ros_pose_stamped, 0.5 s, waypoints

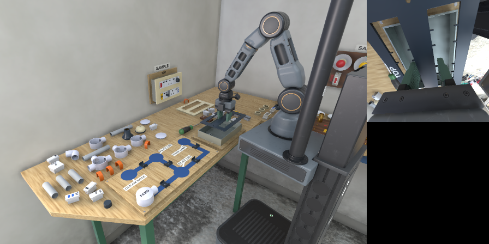R 373 64 103, -1 -3 -100, -99 -16 2, 42. Base. Camera -288 922 626, 68 -57 -46, -65 -76 0
pose: {position: {x: 0.3726, y: 0.0637, z: 0.1025}, orientation: {x: 0.761, y: -0.649, z: 0.003, w: 0.015}}
gripper: {position: 0.0415}
base: {forward: 0.0000, left: 0.0000, turn_left: 0.000}

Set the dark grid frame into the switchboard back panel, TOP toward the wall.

pose: {position: {x: 0.3658, y: 0.0875, z: 0.0785}, orientation: {x: 0.761, y: -0.648, z: -0.001, w: 0.025}}
gripper: {position: 0.0250}
